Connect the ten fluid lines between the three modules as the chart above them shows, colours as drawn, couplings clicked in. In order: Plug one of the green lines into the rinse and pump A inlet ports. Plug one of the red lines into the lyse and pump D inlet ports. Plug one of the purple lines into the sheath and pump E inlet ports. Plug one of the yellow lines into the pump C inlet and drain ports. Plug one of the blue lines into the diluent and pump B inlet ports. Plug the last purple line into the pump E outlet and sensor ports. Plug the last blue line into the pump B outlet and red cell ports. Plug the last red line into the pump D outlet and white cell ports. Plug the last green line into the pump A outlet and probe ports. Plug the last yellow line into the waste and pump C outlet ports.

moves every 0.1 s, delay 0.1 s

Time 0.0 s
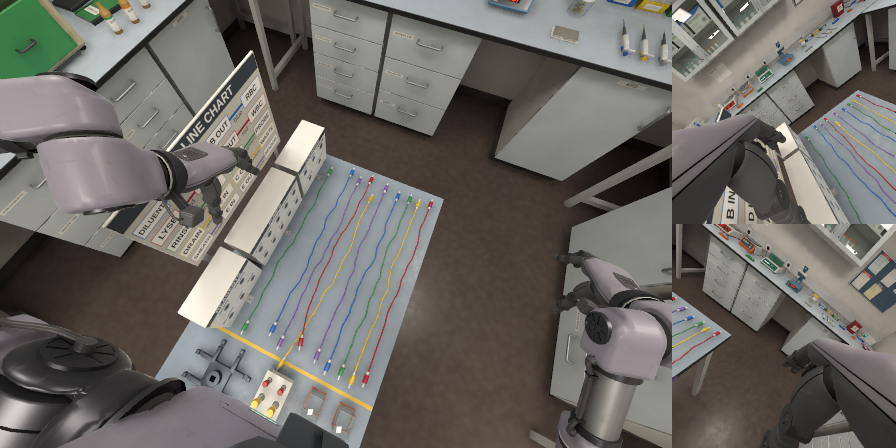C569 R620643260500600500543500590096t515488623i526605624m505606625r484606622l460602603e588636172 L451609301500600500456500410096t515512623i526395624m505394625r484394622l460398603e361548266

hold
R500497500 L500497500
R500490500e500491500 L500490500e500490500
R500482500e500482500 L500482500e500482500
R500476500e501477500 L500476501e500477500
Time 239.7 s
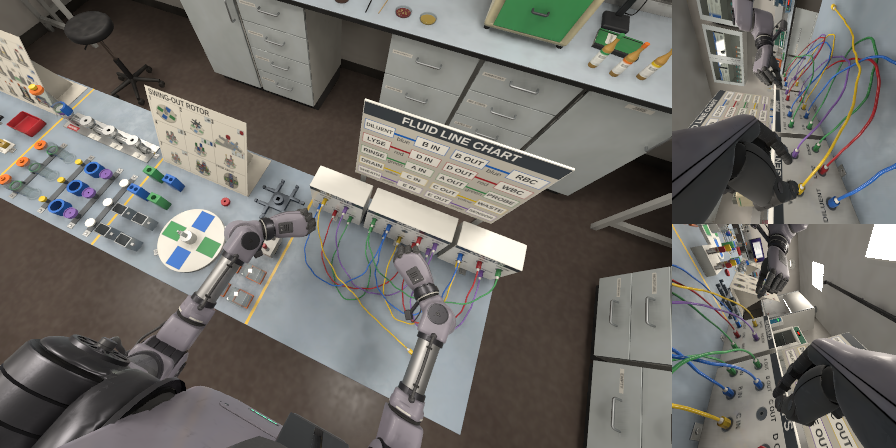C569 R551692293519564574433454557000t513541623i521550625m505544568r488541560l473538555e521654176 L476692321532569565405521524011t515472625i522435625m505456574r489460566l473462559e405650225

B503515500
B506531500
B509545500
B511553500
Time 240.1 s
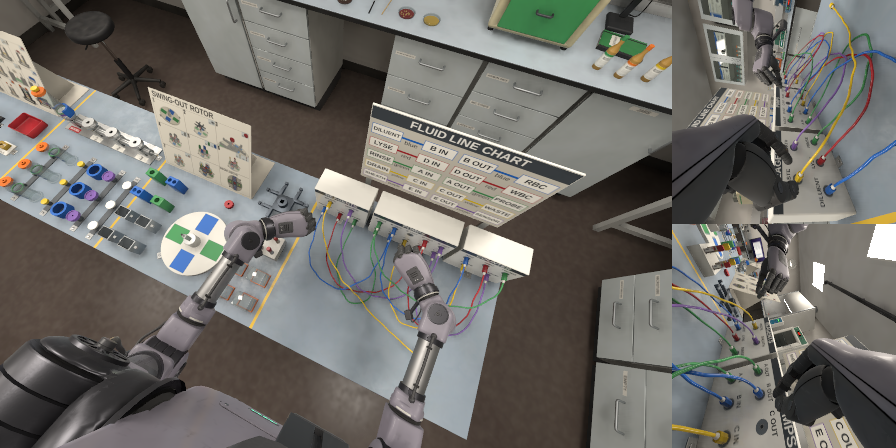C569 R552692293519564574433454557000t513541623i521550625m505544568r488541560l473538555e523654175 L476692321532569565405522524011t515471625i522435625m505456574r489460566l473462559e407650223

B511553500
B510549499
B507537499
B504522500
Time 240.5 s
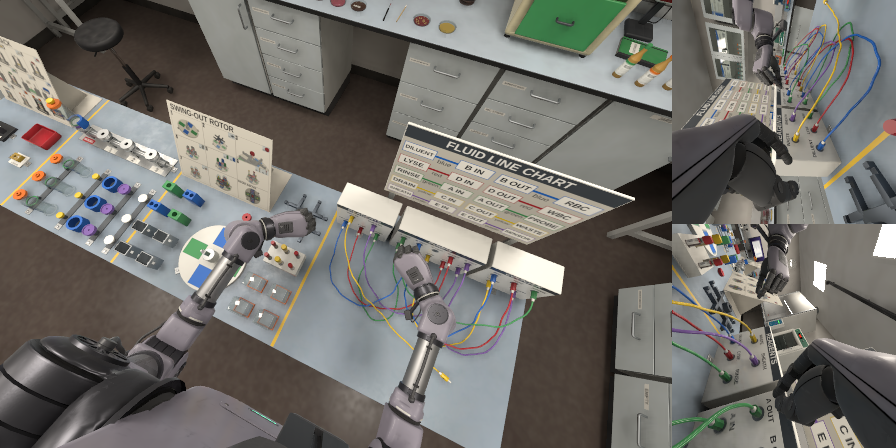C569 R551693293519564574433453557000t513541623i521550625m505544568r488541560l473538555e523654175 L476692321532569565405521524011t515472625i522435625m505456574r489460566l473462559e407650223

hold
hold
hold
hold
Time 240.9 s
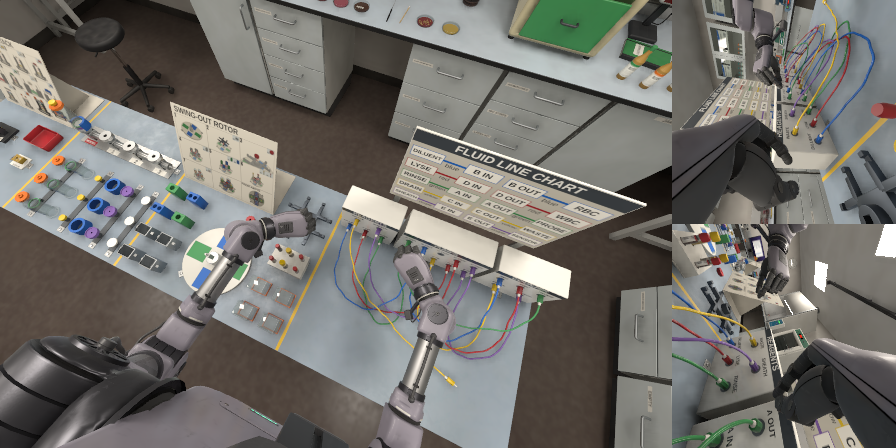C569 R551692293519564574433454558000t513541623i521550625m505544568r488541560l473538555e521654176 L476692321532569565405522524011t515472625i522435625m505456574r489460566l473462559e405650225

hold
hold
R508508478497499496500t501501500i500499500r500500501
R516517456494500494500t501496501i500505501m500500503r500500503l500500502
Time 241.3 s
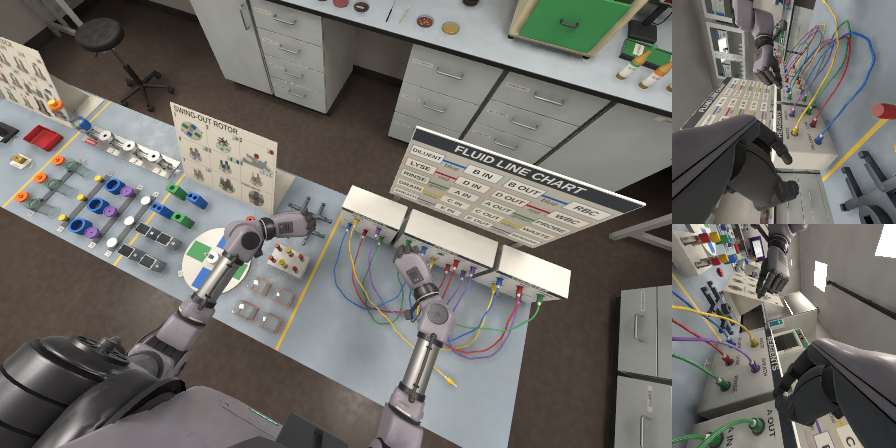C569 R552694290520565574431456558000t513541623i521550625m505544568r488541560l473538555e522654173 L476692321532569565405521524011t515472625i522435625m505456574r489460566l473462559e405650225

R519520446496508496500t501489501i501512501m500499505r500499505l500499504
R516518452501516498500t501487501i501515501m500500506r500499505l500499504
R514518456503522500500i501511500m500500504
R513516460503524502500t500496500
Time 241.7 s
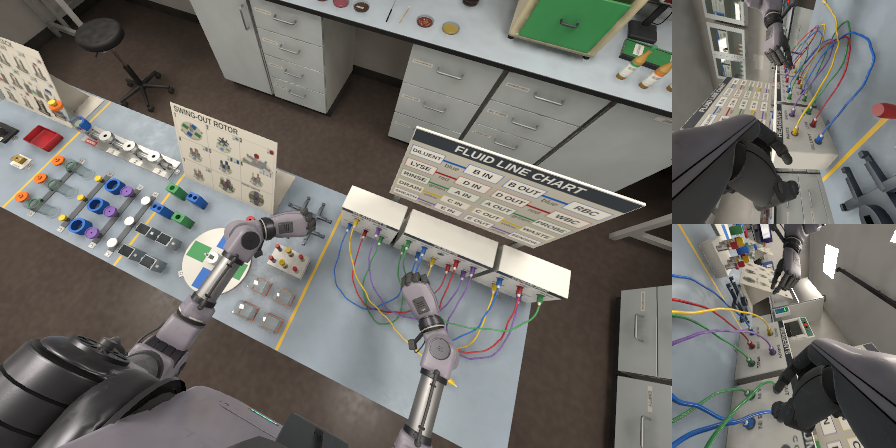C569 R560701269536565567443459571009t514529624i522564626m505544574r489540566l473537559e521651154 L476692321533569565405522525011t515472625i522435625m505456574r489460566l473462559e405650225

R512515463502525502500i500501499
R511514465501525502500t501500500
R511513467501526502500i500499500
R511512468500526502500t501501500i500499500
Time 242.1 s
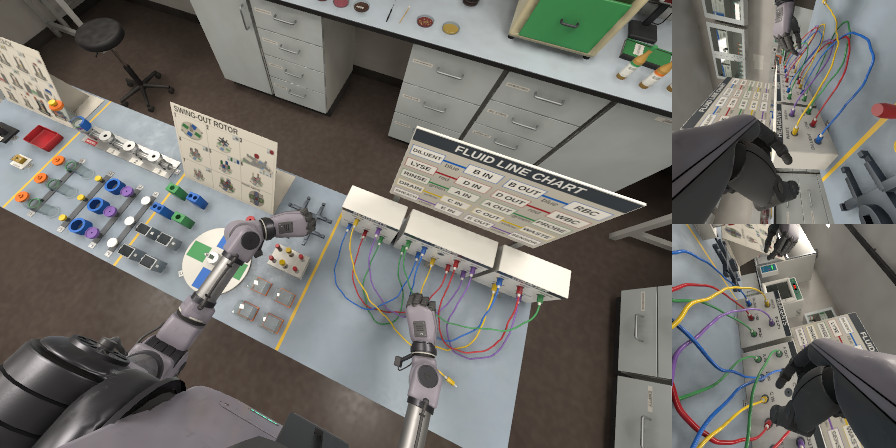C569 R565707255553565554469456584011t514528624i522565625m505544574r489540566l473537559e516647146 L476692321532569565405521525011t515472625i522435625m505456574r489460566l473462559e405650225

R511513467498527502500
R512514466497528502500
R512513467497528501500
R513511468496528501500
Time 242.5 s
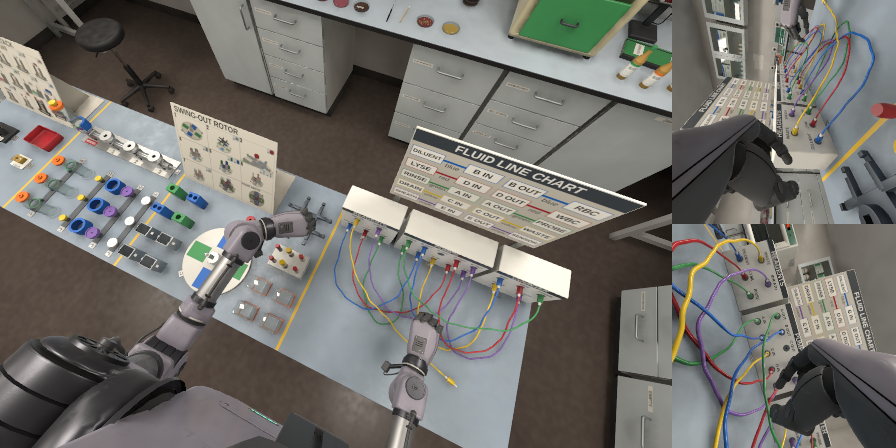C569 R571713238569568525509458590009t515529624i522564626m505544574r489540566l473537559e506642143 L476692321532569565405522524011t515472625i522435625m505456574r489460566l473462559e405650225

R512511467495527501500
R513511467493526500500
R514510466492527500500
R515508465491527500500
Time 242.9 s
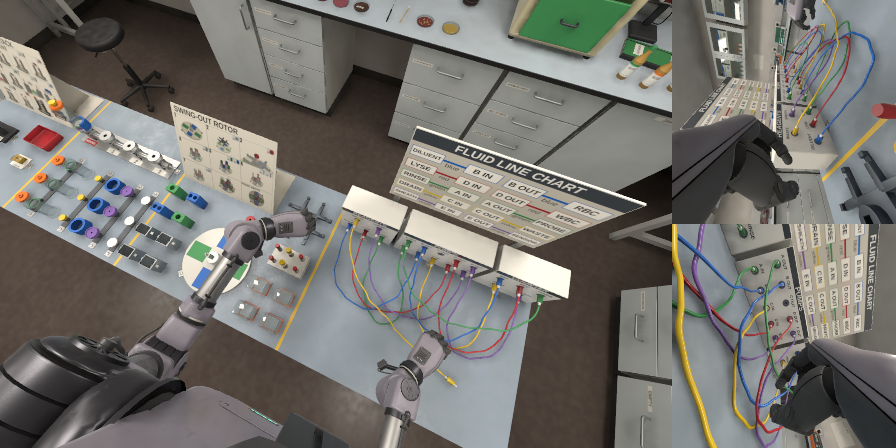C569 R576717224571570496540464584009t515529624i522564626m505544574r489540566l473537559e504642143 L476692321532569565405521524011t515472625i522435625m505456574r489460566l473462559e405650225

R515507464490526499500
R516507464489524499500
R515505469490521499500
R512504476491516499500
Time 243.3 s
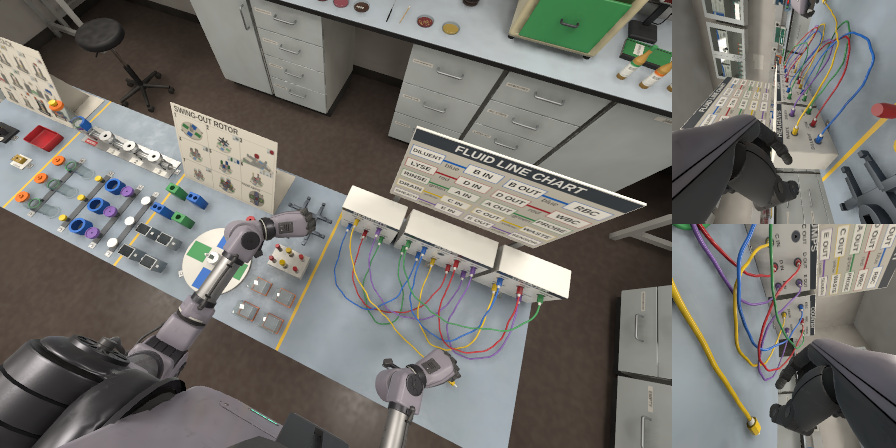C569 R582720205563566458570476567009t515529624i522564626m505544574r489540566l473537559e509645146 L476692321532569565405522524011t515472625i522435625m505456574r489460566l473462559e405650225

R508503485494511500500
R505501491496507500500
R503500496
hold
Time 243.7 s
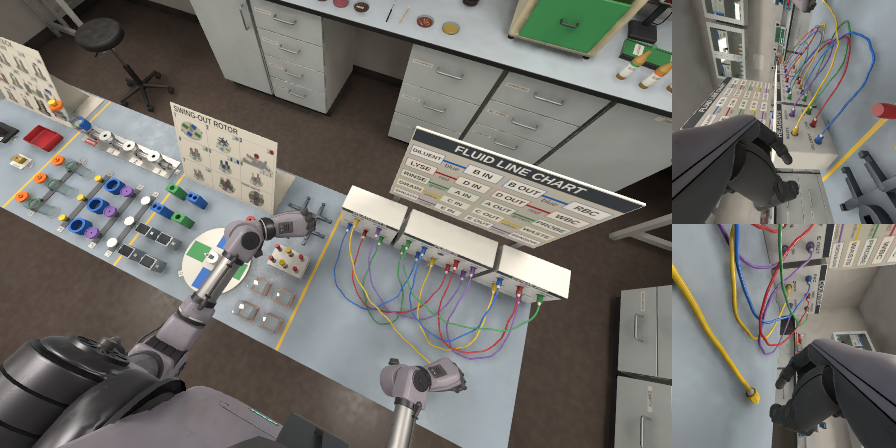C569 R584721200557563447577480560009t515529624i522564626m505544574r489540566l473537559e512646147 L476692321532569565405522524011t515472625i522435625m505456574r489460566l473462559e405650225

hold
hold
hold
R502511501
R504520501500499500500
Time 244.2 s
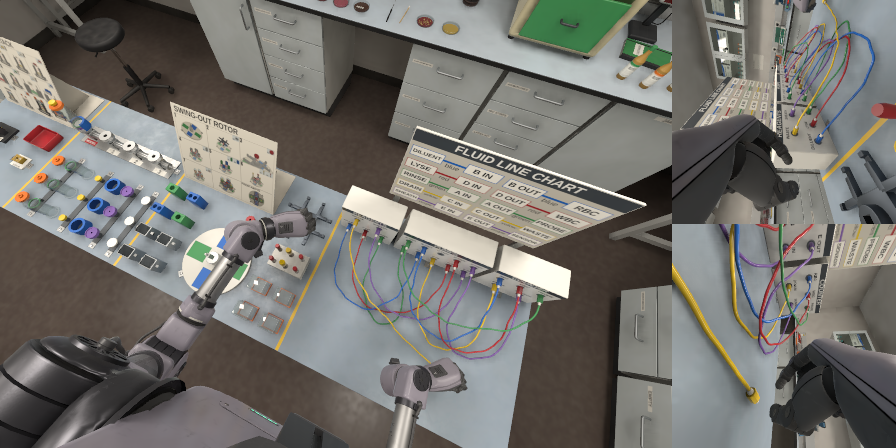C569 R585723200557563447577480560009t515529624i522564626m505544574r489540566l473537559e513647148 L476692321532569565405521524011t515472625i522435625m505456574r489460566l473462559e405650225

R504520501
R502515501500499500500
R500511501
R500508500
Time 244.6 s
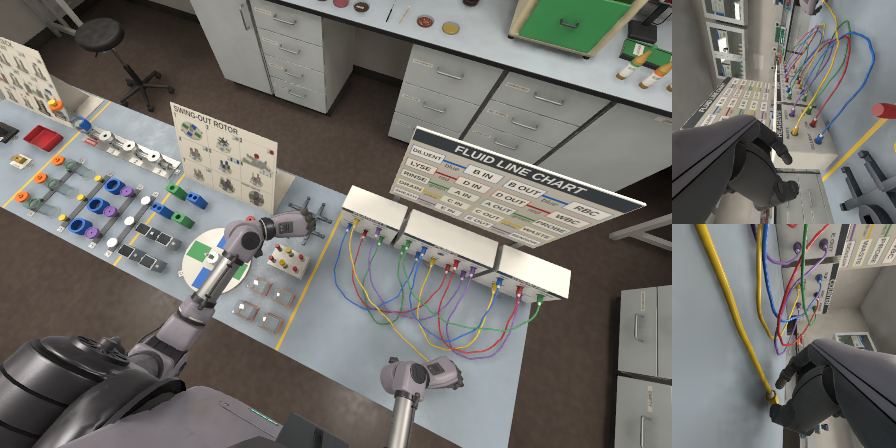C569 R586729200558562448576480561009t515529624i522564626m505544574r489540566l473537559e515648150 L476692321532569565405521524011t515472625i522435625m505456574r489460566l473462559e405650225

R499505500
hold
Rt502499501
Rt502500501i500499500
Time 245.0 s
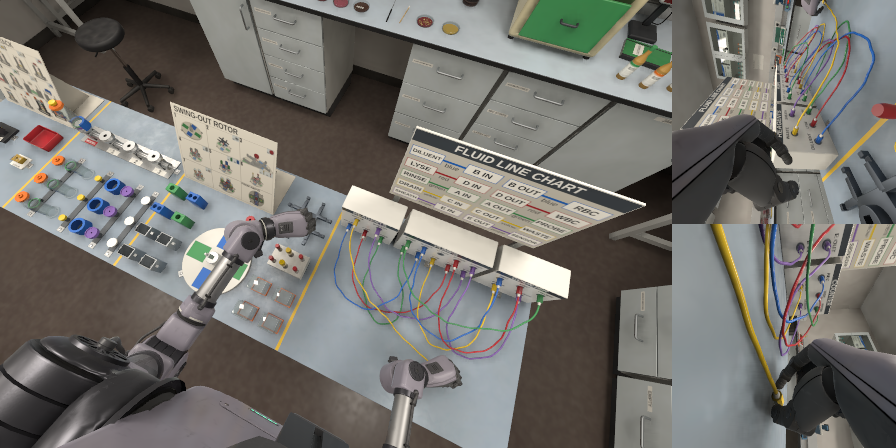C569 R586730200558562448576480561009t513530624i522564625m505544574r489540566l473537559e516649152 L476692321532569565405522524011t515472625i522435625m505456574r489460566l473462559e405650225

Rt502503501i500495500
Rt502504500
Rt502506500i499494500
Rt502506500i500493500
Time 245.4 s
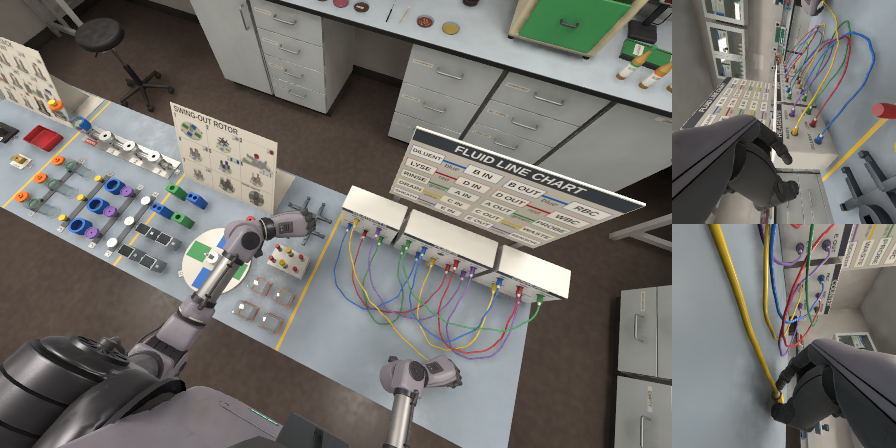C569 R586730201558562448576480561004t514533624i522561626m505544574r489540566l473537559e516649152 L476692321532569565405522524011t515472625i522435625m505456574r489460566l473462559e405650225

Rt501505500i499493499
Rt501503499i499494498
Rt501508497i499489496m500500497r500500498l500500498
Rt502513495i499484493r500500497
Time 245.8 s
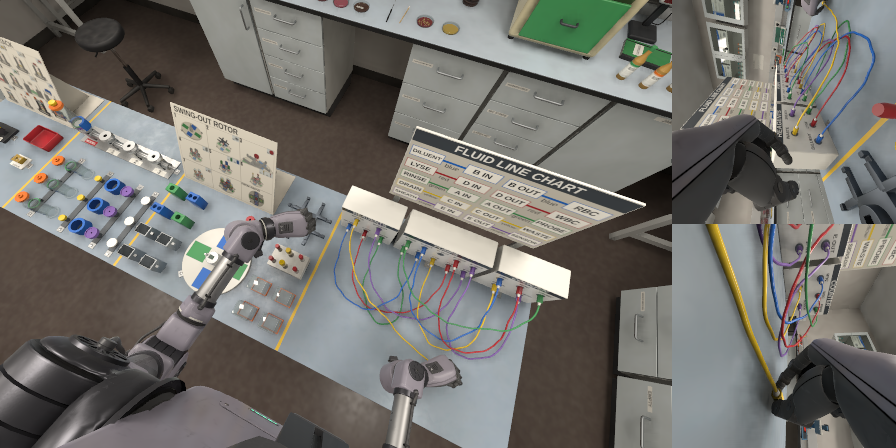C569 R586730201559562448576479561002t514535625i522560627m505544574r489540566l473537559e515649152 L476692321532569565405522524011t515472625i522435625m505456574r489460566l473462559e405650225

Rt502514495i499484493m500500497l500500497
Rt503514495i499483493m500500497r500500497
Rm500500497r500500497l500500498
Rm500500497l500500498
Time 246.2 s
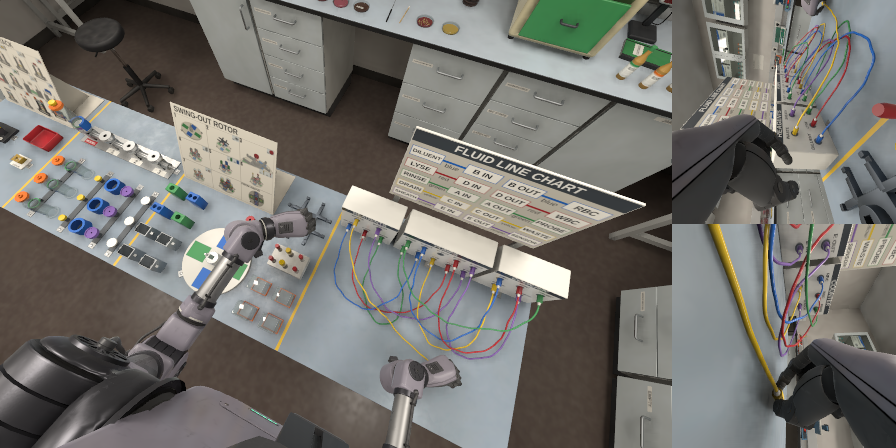C569 R586730201559562448576479561000t513537624i522559626m505544570r489540562l473537556e516649152 L476692321532569565405522524011t515472625i522435625m505456574r489460566l473462559e405650225

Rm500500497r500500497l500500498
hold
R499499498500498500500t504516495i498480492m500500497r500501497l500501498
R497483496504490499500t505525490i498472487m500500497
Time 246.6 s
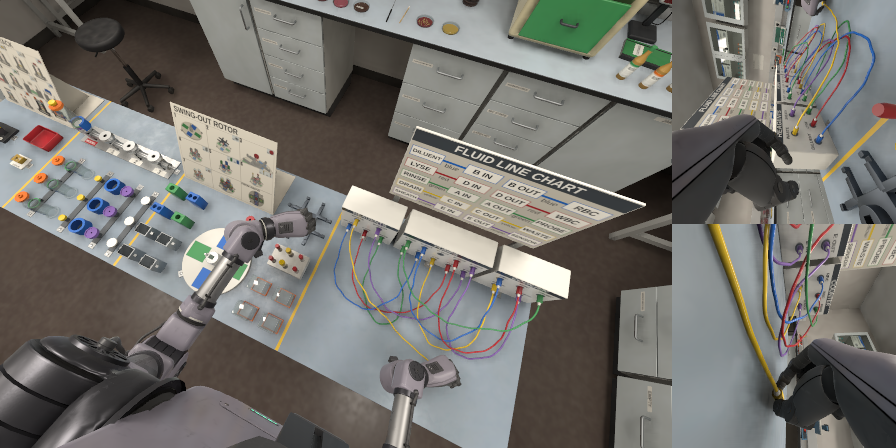C569 R586730201559562448576479561000t513537624i522559626m505544567r489540559l473537554e516649152 L476692321532569565405522524011t515472625i522435625m505456574r489460566l473462559e405650225

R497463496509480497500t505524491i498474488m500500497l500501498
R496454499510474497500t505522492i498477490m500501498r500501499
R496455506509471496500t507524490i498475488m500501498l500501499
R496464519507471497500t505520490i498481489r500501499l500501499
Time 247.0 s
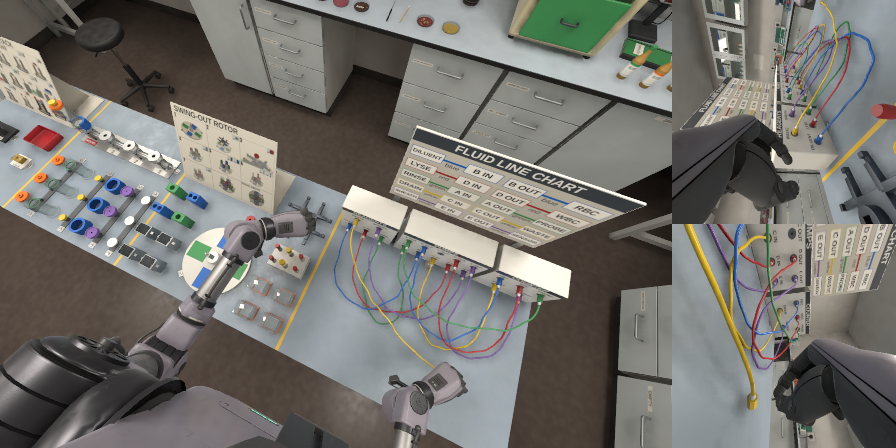C569 R585714202574564479551468580000t512544622i521548623m505545563r488541557l473539552e510638132 L476692321533569565405522525011t515472625i522435625m505456574r489460566l473462559e405650225

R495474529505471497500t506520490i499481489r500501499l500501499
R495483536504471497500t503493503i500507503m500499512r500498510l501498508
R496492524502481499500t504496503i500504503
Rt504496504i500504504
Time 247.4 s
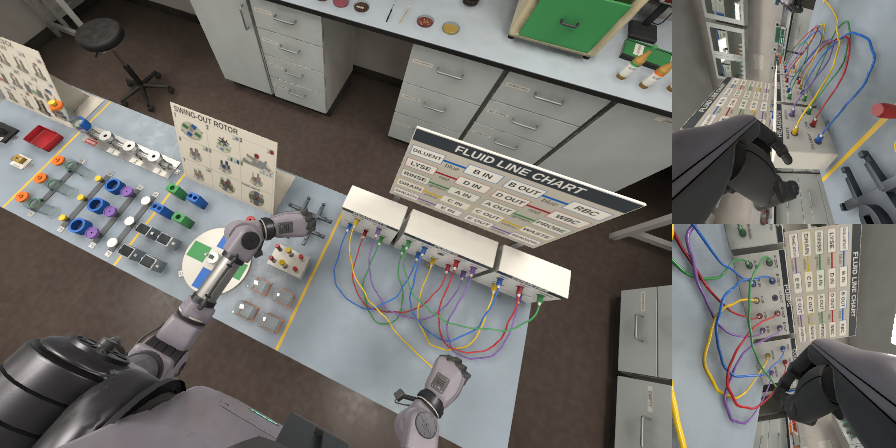C569 R583706215578562510518463591000t512543623i521551624m505543572r489540564l473537557e514635127 L476692321532569565405521524011t515472625i522435625m505456574r489460566l473462559e405650225

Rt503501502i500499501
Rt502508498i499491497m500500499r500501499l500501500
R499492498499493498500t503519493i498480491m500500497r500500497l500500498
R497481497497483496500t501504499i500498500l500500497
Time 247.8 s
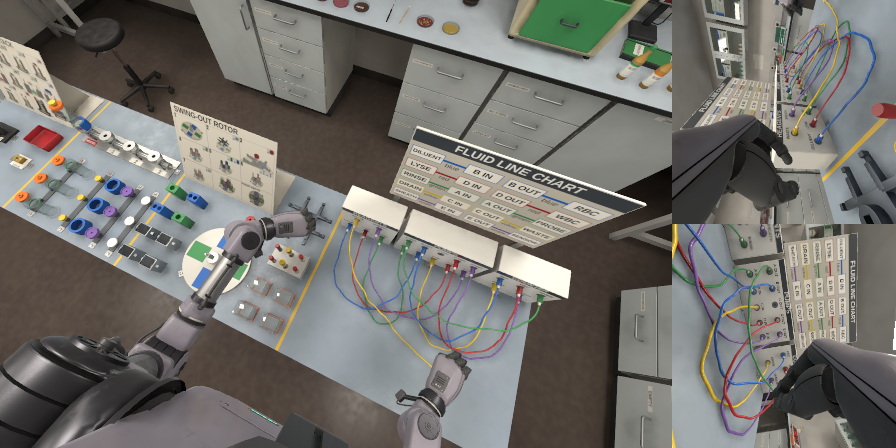C569 R583706215577562511516463591000t514541625i521549625m505544574r489540566l473538559e514635126 L476692321532569565405521524011t515472625i522435625m505456574r489460566l473462559e405650225

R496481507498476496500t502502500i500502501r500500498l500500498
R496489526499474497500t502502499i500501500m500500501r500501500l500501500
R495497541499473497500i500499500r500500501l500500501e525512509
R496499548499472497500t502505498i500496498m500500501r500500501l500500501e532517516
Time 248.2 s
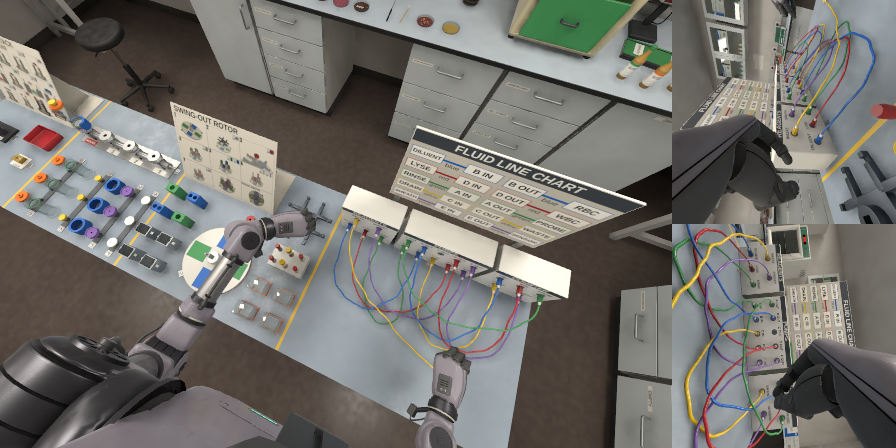C569 R581700222573559535483466592000t513542625i521551626m505544572r489540564l473538557e523631119 L476692321532569565405521524011t515472625i522435625m505456574r489460566l473462559e405650225

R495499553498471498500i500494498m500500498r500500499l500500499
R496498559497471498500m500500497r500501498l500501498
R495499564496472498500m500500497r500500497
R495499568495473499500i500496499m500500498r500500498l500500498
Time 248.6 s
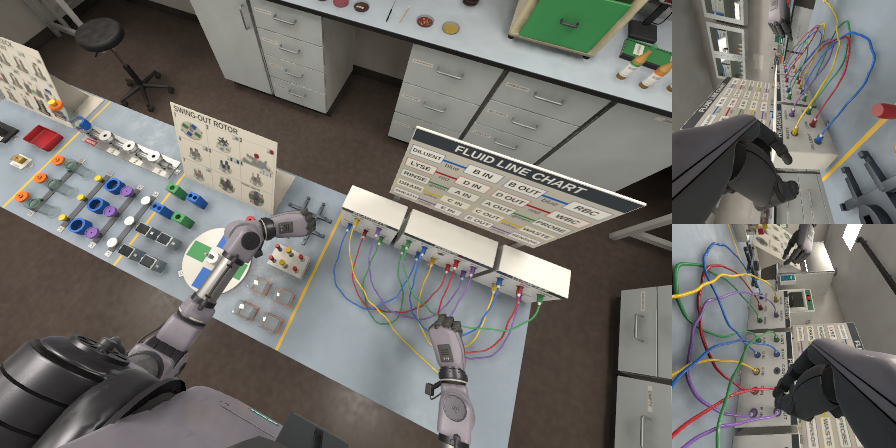C569 R578699246555558560446470579000t513542624i521551626m505544570r489541563l473538556e533641130 L476692321532569565405521524011t515472625i522435625m505456574r489460566l473462559e405650225

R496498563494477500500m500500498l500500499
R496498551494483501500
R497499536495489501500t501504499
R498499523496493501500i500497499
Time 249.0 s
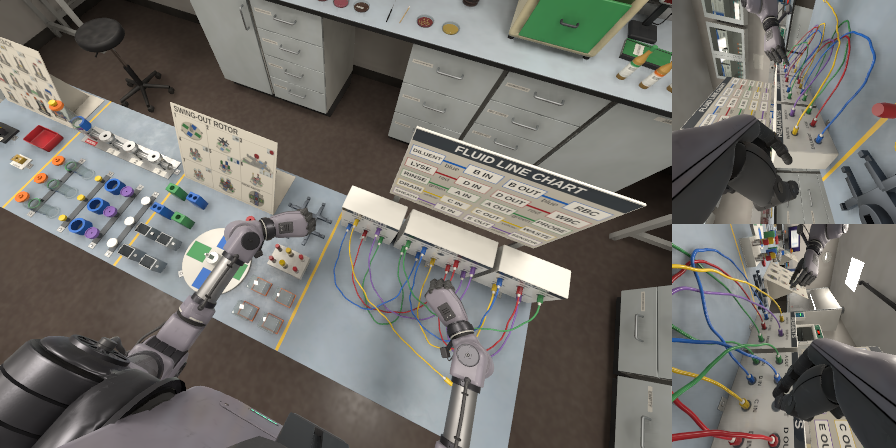C569 R576699271536563569425476561000t513542624i521551626m505544568r489541561l473538555e541651153 L476692321532569565405521524011t515472625i522435625m505456574r489460566l473462559e405650225

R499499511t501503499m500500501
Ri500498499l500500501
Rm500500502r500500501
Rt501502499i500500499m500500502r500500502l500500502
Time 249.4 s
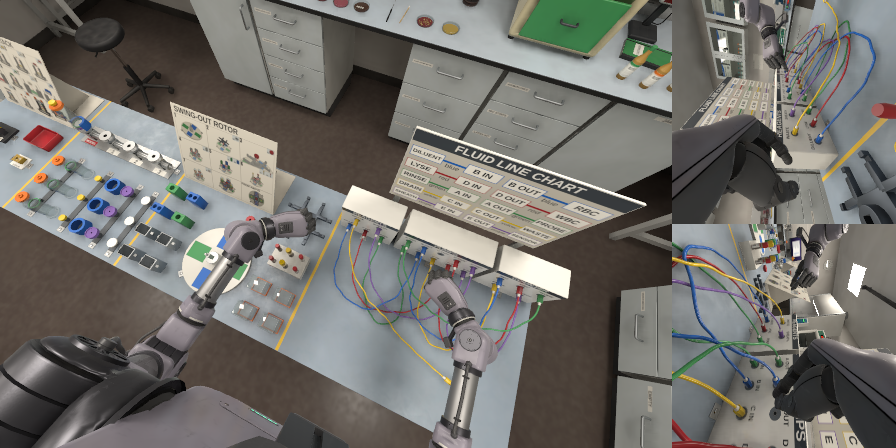C569 R576699275533565569422477559000t513541624i521549625m505544569r489541561l473538556e542653161 L476692321532569565405521524011t515472625i522435625m505456574r489460566l473462559e405650225

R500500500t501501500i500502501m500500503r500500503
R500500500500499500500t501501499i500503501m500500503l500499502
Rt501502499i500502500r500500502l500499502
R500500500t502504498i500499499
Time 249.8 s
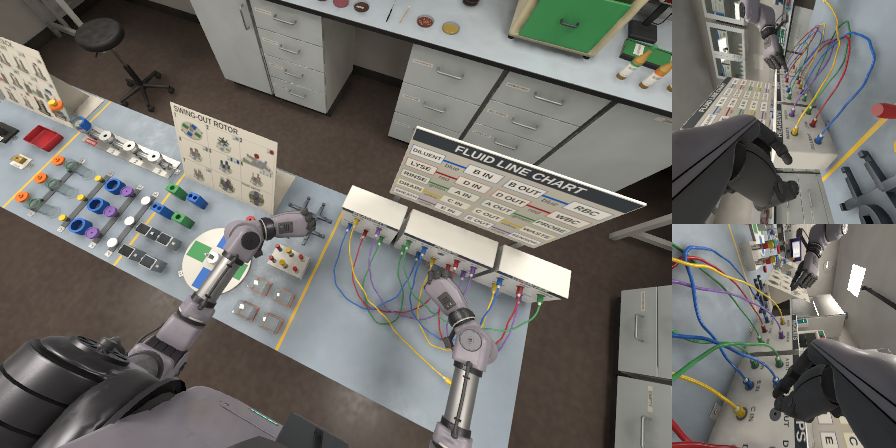C569 R576699275532565569422477558000t513540624i521550626m505544572r489541564l473538558e542653160 L476692321532569565405521524011t515472625i522435625m505456574r489460566l473462559e405650225

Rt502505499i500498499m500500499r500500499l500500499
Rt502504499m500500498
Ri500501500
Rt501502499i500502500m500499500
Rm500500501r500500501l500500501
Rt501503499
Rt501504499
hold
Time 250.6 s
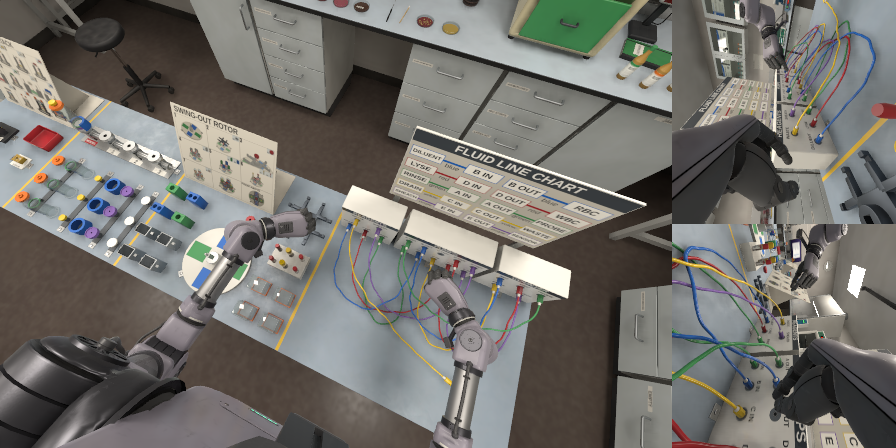C569 R576699275532565569422477558000t512540624i520548625m505544571r489541563l473538557e542653160 L476692321532569565405521524011t515472625i522435625m505456574r489460566l473462559e405650225

hold
hold
hold
hold
hold
Rt501503499
hold
hold
hold
Rr500500499
Rm500500499l500500499
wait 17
Ri500503501
hold
Ri500502500
R501501495501503500500t501503499
R502505474505512501500t501498500i500505501m500500501r500500501l500500501
R502509454509522502500t501491500i501513502m500500502r500500502l500500502
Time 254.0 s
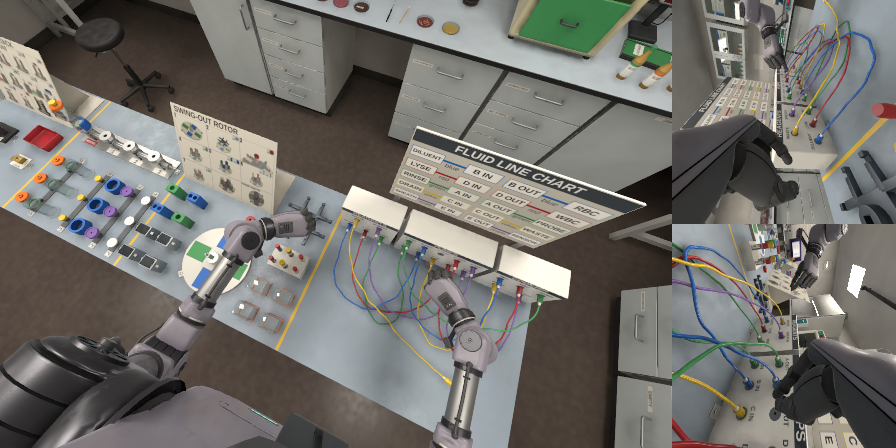C569 R576699273535564569424476560000t512540624i521549625m505544571r489541563l473538557e540652155 L476692321532569565405522524011t515472625i522435625m505456574r489460566l473462559e405650225

R502510446509527502500t501486500i502519502m500500503
R503508452508528503500i502518502r500500502
R504506458506528503500t501494500
R503506462504528503500i500502498
